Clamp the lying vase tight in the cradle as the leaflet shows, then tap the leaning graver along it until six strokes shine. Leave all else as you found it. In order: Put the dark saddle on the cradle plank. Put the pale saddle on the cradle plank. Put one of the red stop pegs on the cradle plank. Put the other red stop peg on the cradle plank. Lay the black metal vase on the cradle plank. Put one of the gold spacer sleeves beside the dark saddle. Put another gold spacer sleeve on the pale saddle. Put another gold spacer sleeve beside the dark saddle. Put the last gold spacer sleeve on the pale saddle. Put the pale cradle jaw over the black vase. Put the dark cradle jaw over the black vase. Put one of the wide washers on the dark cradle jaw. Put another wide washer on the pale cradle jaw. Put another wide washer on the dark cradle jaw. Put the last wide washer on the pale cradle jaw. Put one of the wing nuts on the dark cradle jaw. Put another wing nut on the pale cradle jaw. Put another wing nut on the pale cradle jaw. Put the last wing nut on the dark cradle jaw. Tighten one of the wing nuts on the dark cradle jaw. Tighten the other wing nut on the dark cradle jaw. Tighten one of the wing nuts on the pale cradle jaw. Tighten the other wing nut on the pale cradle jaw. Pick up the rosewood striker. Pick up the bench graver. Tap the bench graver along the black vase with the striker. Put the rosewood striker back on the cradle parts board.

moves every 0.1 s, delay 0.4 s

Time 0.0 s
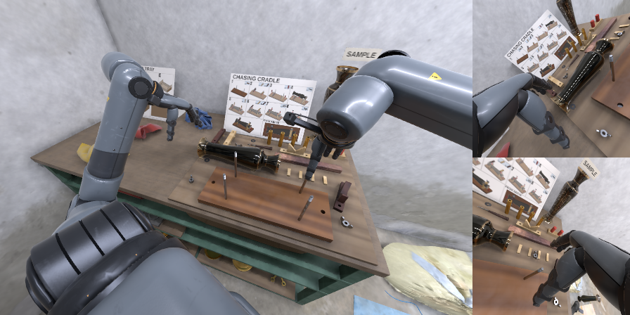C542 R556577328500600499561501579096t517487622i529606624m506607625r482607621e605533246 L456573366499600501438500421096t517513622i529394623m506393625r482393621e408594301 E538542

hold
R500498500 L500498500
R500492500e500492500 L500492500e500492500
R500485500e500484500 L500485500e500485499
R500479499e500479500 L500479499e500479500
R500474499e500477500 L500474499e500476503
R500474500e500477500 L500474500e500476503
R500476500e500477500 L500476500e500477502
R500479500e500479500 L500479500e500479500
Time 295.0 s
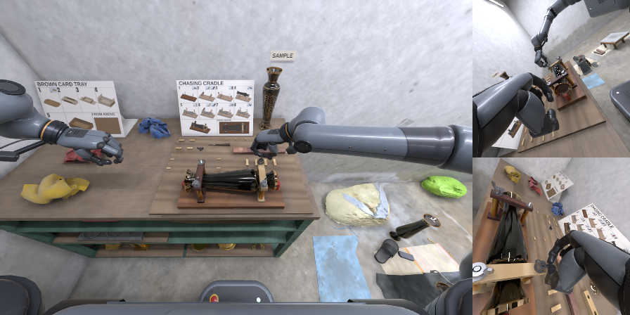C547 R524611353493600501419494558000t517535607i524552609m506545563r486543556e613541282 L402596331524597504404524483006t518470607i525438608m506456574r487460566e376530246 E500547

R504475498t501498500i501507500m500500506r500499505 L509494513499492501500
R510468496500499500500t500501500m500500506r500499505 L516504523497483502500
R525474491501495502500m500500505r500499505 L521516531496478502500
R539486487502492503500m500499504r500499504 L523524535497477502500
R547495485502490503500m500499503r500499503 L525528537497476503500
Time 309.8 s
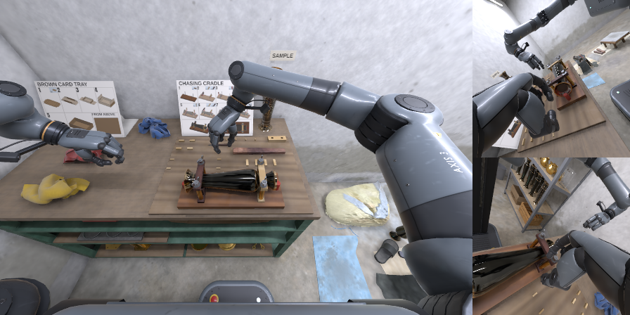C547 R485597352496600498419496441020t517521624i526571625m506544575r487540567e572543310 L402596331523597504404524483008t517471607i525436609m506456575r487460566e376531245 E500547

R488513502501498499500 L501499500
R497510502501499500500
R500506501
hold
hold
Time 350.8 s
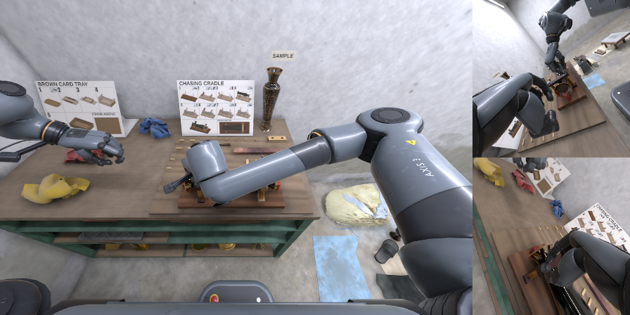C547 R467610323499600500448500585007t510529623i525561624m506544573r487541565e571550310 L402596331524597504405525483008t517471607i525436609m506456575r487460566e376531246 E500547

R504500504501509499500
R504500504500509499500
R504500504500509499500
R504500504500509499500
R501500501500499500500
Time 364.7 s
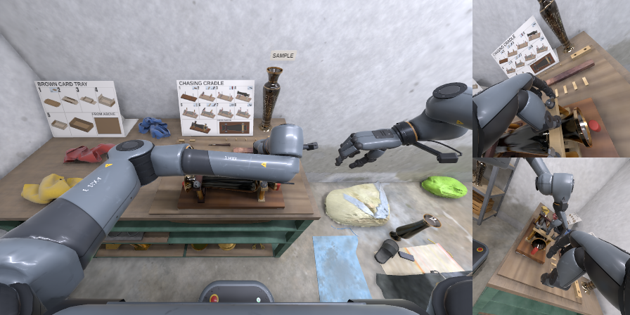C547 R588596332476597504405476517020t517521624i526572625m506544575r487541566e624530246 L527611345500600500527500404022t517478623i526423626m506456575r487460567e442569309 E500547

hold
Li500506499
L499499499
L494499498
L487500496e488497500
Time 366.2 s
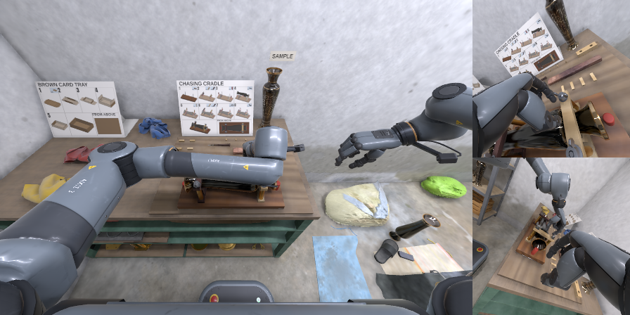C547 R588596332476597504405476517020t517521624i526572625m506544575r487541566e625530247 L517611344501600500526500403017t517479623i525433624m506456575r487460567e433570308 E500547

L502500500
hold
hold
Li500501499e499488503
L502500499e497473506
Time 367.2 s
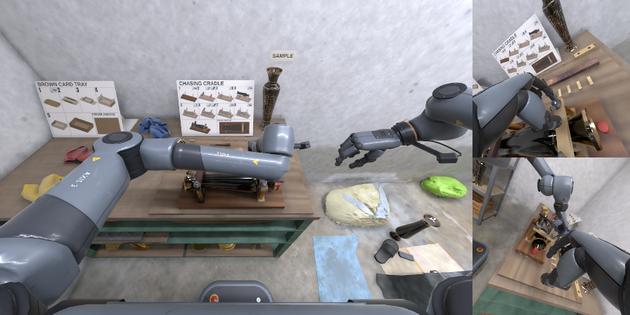C547 R588596332476597504405476517020t517521624i526572625m506544575r487541566e625530246 L522612347500600500527500404021t517479623i526427625m506456575r487460567e438564310 E500547

L501501498e511458497
Li500504500e511465496
hold
hold
Li500505499
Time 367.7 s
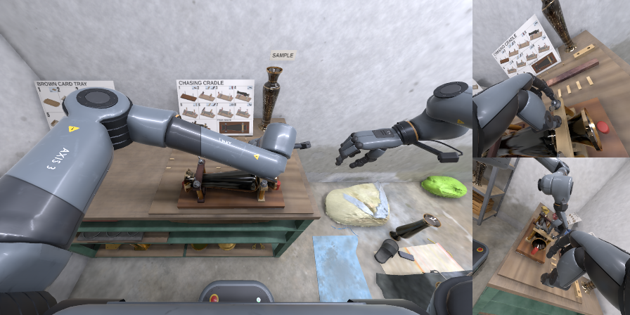C547 R588596332476597504405476517020t517521624i526572625m506544575r487541566e625530246 L522611347501600500526500404021t517479623i526427625m506456575r487460567e440542311 E500547

hold
Li500505499
L502500499500497501500t500496500i500502499
L502500501500491501500t500497500i500505499m500500499r500500499
L502494503500483500500t500493499i499509499m500500497r500500497
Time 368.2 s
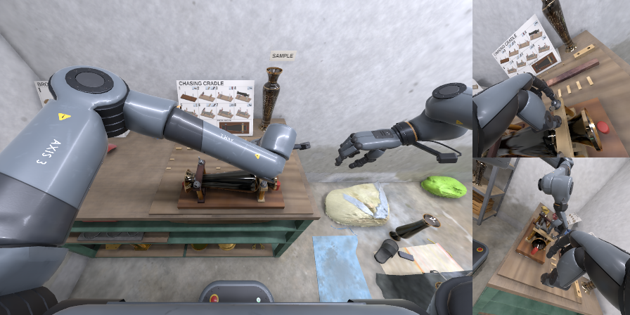C547 R588596332476597504405476517020t517521624i526572625m506544575r487541566e625530246 L522611347501600500526500404020t517479623i526427625m506456575r487460567e442533310 E500547

L501484506499476500500t500492498i499511498e519497499
L501481505500486500500m500500497r500500497e512492498
L501487503500510500500t500493499i499508498m500500497r500500497e492491498
L500493502500529500500m500500497r500500497e475492498
L498497501500536500500t500506502i501494502m500500504r500500503e468496498
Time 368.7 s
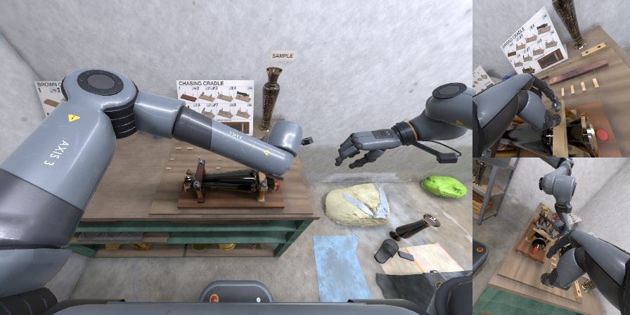C547 R588596332476597504405476517020t517521624i526572625m506544575r487541566e624530246 L522610349500600500543500410013t517474623i525432624m506456574r487460565e446534310 E500547

L499499501500538499500
L500499501500539499500m500500504r500500504e467498495
L501499501500539499500
L501499500500539499500e472499493
L500500500500539499500
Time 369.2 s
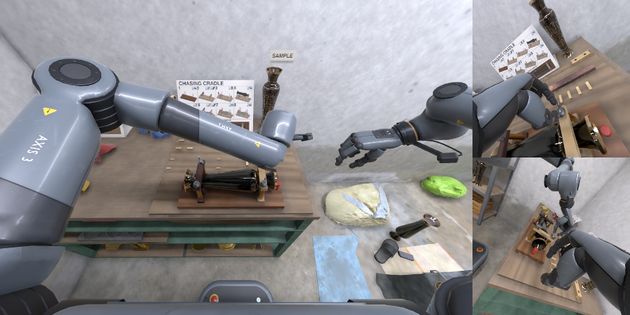C547 R588596332476597504405476517020t517521624i526572625m506544575r487541566e625530246 L522605350500600500512500401006t517469623i525438624m506456572r487460564e441530309 E500547

L500499501500539499500e482497494
L500499501500538499500
L501499501500537499500
L501500501499535499500
L501500500499533499500
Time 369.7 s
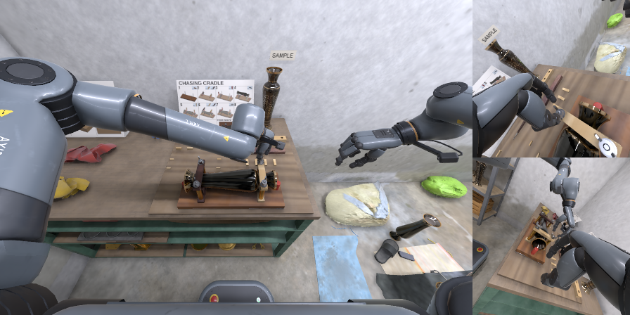C547 R588596332476597504405476517020t517521624i526572625m506544575r487541566e624530246 L523604350499600500443500418013t517474624i525434625m506456575r487460566e426529306 E500547

L501499499500533499500e499525506
L500499500500536499500
L499500501500538499500
L500500500500539499500
L501500500500540500500
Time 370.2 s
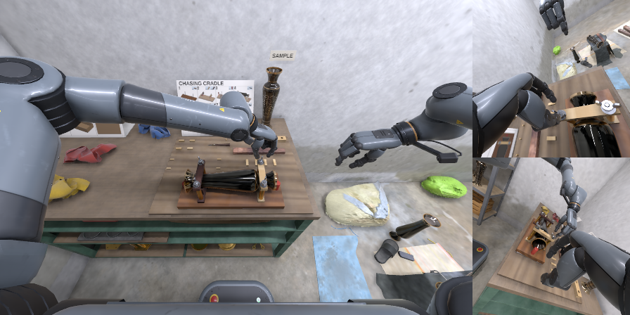C547 R588596332476597504405476517020t517521624i526572625m506544575r487541566e624530246 L523604351500600500405500468013t517474624i525434625m506456575r487460566e423529305 E500547

L501500500500538500500
L500501500500534500500e535509506
L500503501500526500500
L500505501500517500500
L500511500500508501500
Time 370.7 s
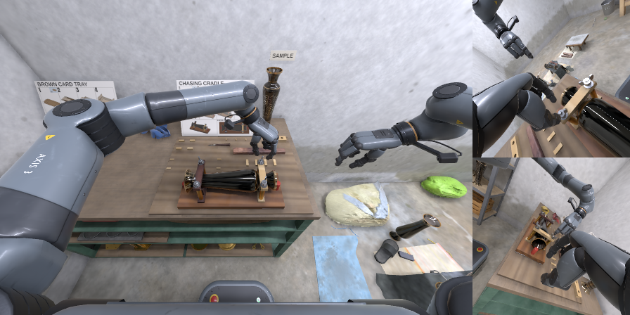C547 R588596332476597504405476517020t517521624i526572625m506544575r487541566e624530246 L523605351501600500407501536013t517474624i525434625m506456575r487460566e430546310 E500547

L499514500501502501500
L499513500
L500509500
L500505500500500500500
hold
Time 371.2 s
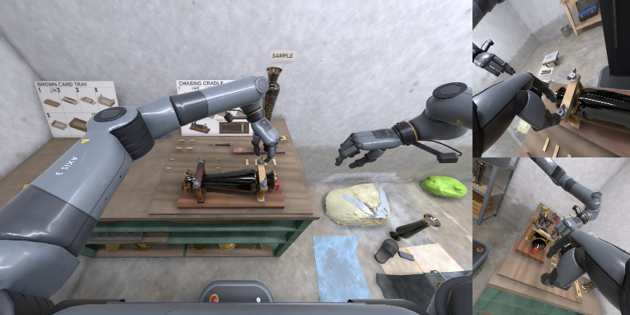C547 R588596332476597504405476517020t517521624i526572625m506544575r487541566e624530246 L523608352500600499424500565013t517474624i525434625m506456575r487460566e443551312 E500547

hold
hold
L500499500500503500500t500496500i500503500
L499499500500510500500t500495499
L499500499500516499500t500498500i500501500
L499500499500518499500t500498500i500501500
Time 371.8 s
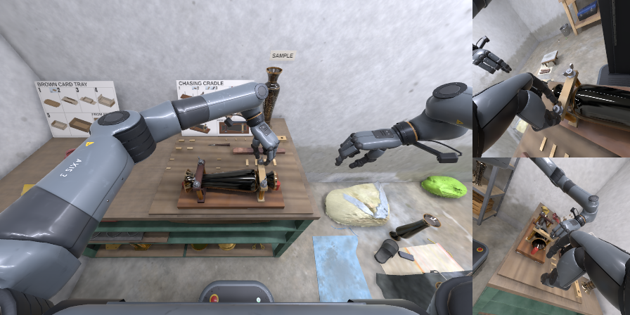C547 R588596332476597504405476517020t517521624i526572625m506544575r487541566e624530246 L523612352500600500424500565013t517474624i525434625m506456575r487460566e443553312 E500547

L500500500501518500500t500495499i500504499m500500499r500500499
L500500500501518500500t499500500i500501500m500499500r500500501
L500500499500518500500t500497499i500504499m500500499r500500499
L501500499500518500500t500502501i500499501m500500501r500500501e528496495
L501501499500518500500t500502501i500499501
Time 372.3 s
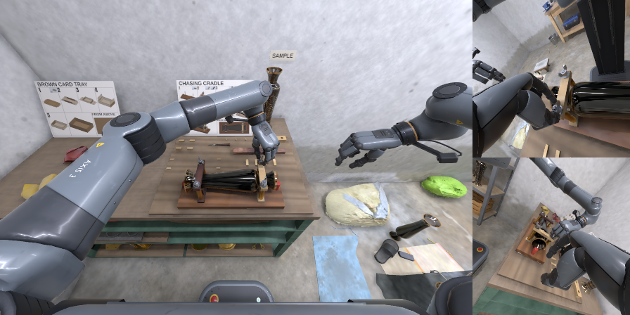C547 R588596332476597504405476517020t517521624i526572625m506544575r487541566e624530246 L523611351501600500439501579008t517471623i525436625m506456575r487460566e450554311 E500547

L500501499501519500500i500498501
L500501499501515500500t499501500
L500501500500508501500
Lt498500500
hold
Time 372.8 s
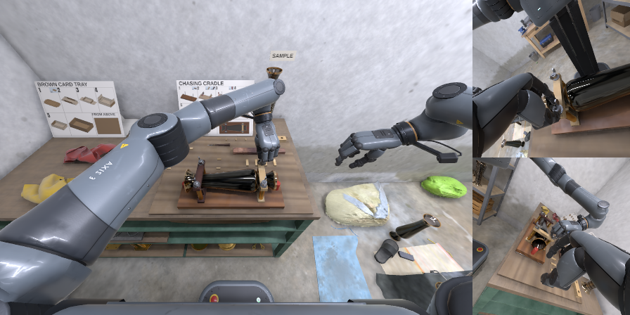C547 R588596332476597504405476517020t517521624i526572625m506544575r487541566e624530246 L523611351501600500468501595007t518470624i525437625m506456575r487460567e464553309 E500547

hold
L500500500500493500500t498503499i500497499
L500498499500486500500t498504499
L499488499500478500500e461494511
L499479500501473500500t500501500i500499500
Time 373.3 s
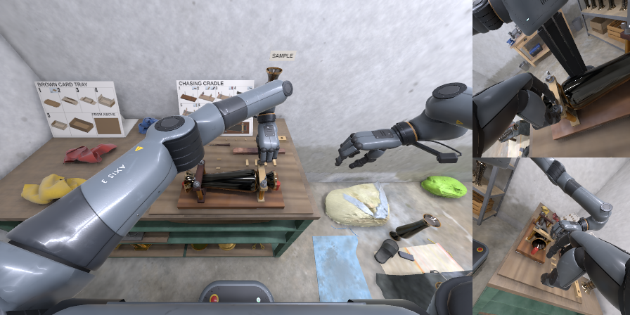C547 R588596332476597504405476517020t517521624i526572625m506544575r487541566e624530246 L523611351500600500482500598009t517472624i525436625m506456575r487460567e471553307 E500547

L498482499500467501500
L499490498499463500500t501499500
Re500500499 L499496499499461500500e450493500
L499498500500460500500e454489497
L499499499500460500500
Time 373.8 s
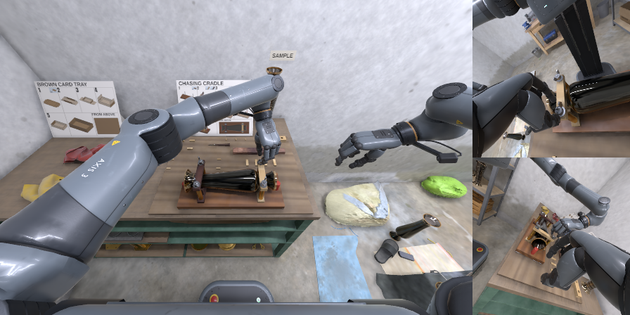C547 R588596332476597504405475517020t517521624i526572625m506544575r487541566e624530246 L523607351500600501454499589014t515475623i525433624m506456575r487460567e456551311 E500547

L499500499500460500500e464482492
L499500499500460500500
L499499500500460500500
L500500500500462500500e489466491
L500501500500464500500
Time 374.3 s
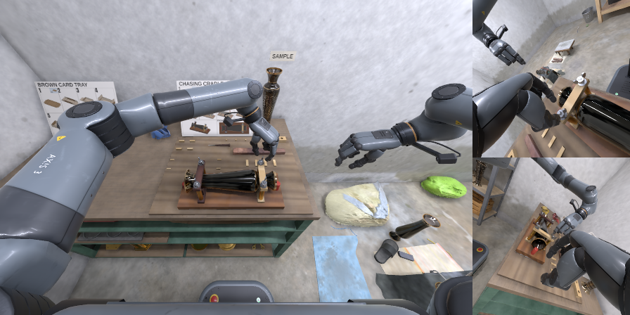C547 R588597332476597504405476517020t517521624i526572625m506544575r487541566e624530246 L523605351499600501407499537014t516475623i525433625m506456575r487460567e432547310 E500547

L499500500501465500500e498478494
L499499500501465500500e495499498
L499500500501464500500
L499500501501462500500
L500500501501461500500
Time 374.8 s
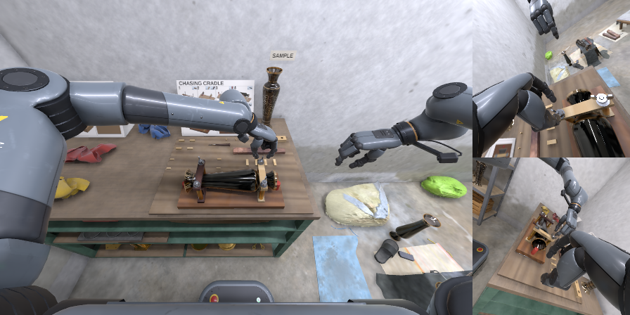C547 R588596332476597504405476517020t517521624i526572625m506544575r487541566e624530246 L522604351499600499405499468014t516475623i525433625m506456575r487460567e423531306 E500547

L500501500500460500500
L500501500500460500500
L499501499500460500500
L499501499500461501500e531499506
L499501499500462501500
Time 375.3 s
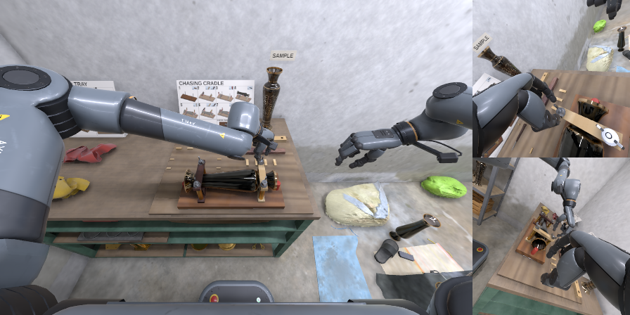C547 R588596332476597504405476517020t517521624i526572625m506544575r487541566e625530246 L522604350499600500445499417014t516475623i525433625m506456575r487460567e424532306 E500547

L500502499500467502500
L500504499499477502500
L499508500499487501500
L499513500500494500500
L499515499
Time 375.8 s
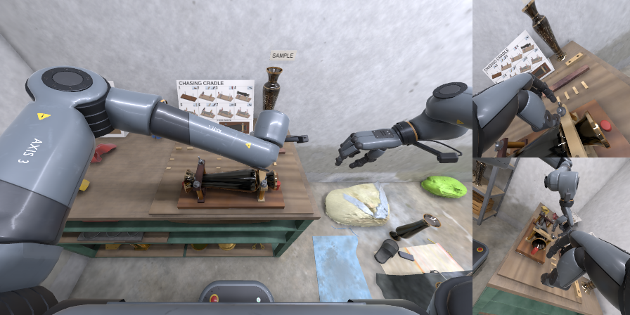C547 R588596332476597504405476517020t517521624i526572625m506544575r487541566e624530246 L522605350501600500514500401014t516475623i525433625m506456575r487460567e437533310 E500547

L500511500
L500507500
hold
hold
hold
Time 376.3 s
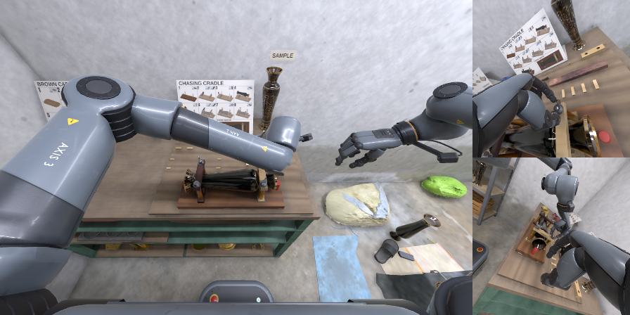C547 R588596332476597504405476517020t517521624i526572625m506544575r487541566e624530246 L522609350500600500537499407014t516475623i525433625m506456575r487460567e444537311 E500547

L500500500500504500500t501496500i500504500
L501499500500511500500t501497500i500502500m500500499r500500499e493494499
L501499500500517500500t500499500i500500501r500500499
L501499500500520500500i500501500
L501500500501520499500t500497499i499505498m500500499r500500499
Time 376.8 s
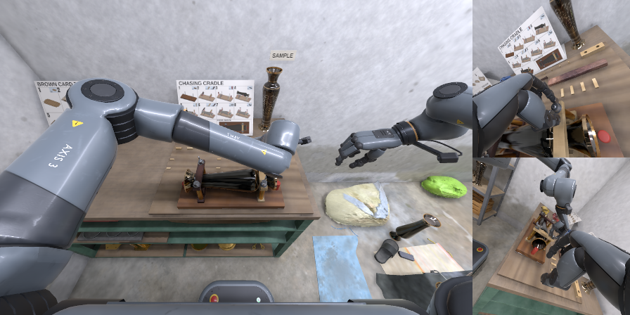C547 R588596332476597504405476517020t517521624i526572625m506544575r487541566e624530246 L522611350500600500537500407014t516475623i525433625m506456575r487460567e444538311 E500547

L501500501500519499500t501492498i499510497m500500497r500500497
L502500501500519499500t501491498i499511497e485496497
L502499500500520500500m500500497r500500497
L501498500500520500500t500496499i499506498m500500497r500500497
L501499500500519499500t501495499i500507498m500500497
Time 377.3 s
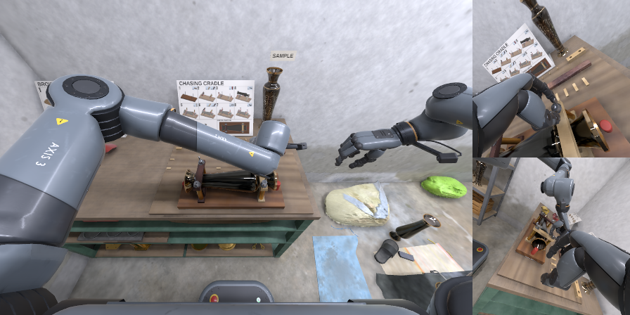C547 R588596332476597504405476517020t517521624i526572625m506544575r487541566e625530246 L522611350499600500509500400010t517472623i525434625m506456574r487460566e438536310 E500547

L501499500500519499500t501494499m500500497r500500497
L501499500500520499500m500500497r500500497
L502499500500520499500m500500497e491497497
L502499500500520499500t500493498i499508497m500500497r500499498
L502499501500519500500
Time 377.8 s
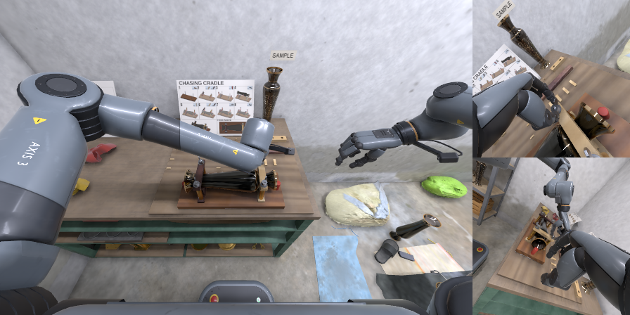C547 R588596332476597504405476517020t517521624i526572625m506544575r487541566e625530246 L522611351499600500473500404005t517469622i525438624m506456569r487460561e430535309 E500547

L502499501500519500500t500494499i499506499m500499498r500499499
L502499500500520499500r500499499e496492497
L502499500500520499500t500492498i499506498r500499499
L502499500500520500500t500494498i500504498r500499499
L502500500500519500500t499496499i500503499r500499500
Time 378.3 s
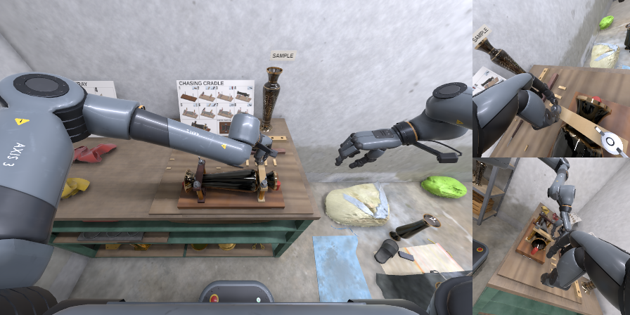C547 R588596332476597504405476517020t517521624i526572625m506544575r487541566e625530246 L522612351499600500441500419006t517469623i525438624m506456565r487459558e425534307 E500547

L502500500500519499500t499497499i500502499m500501502r500500501
L502499499499520499500t498495499i500503499r500501502
L502499499499520500500t498494499
L502499499499521500500t497492498i500505499
L502499498499521500500i500506499m500499499r500499499
